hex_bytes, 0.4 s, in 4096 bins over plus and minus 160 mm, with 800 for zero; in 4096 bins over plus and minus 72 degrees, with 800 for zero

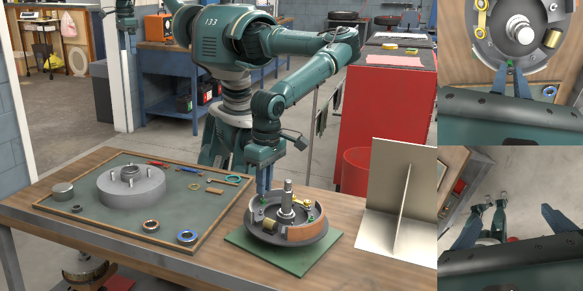R -358 256 1597, 0 100 0, -51 0 86, 110. L 109 467 848, 0 100 0, -65 0 -76, 15. Base. Camera 1444, 0 39 92, 100 0 0

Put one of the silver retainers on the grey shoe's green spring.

8008008008008008000007EC7FC8B3800800800FFF800800800
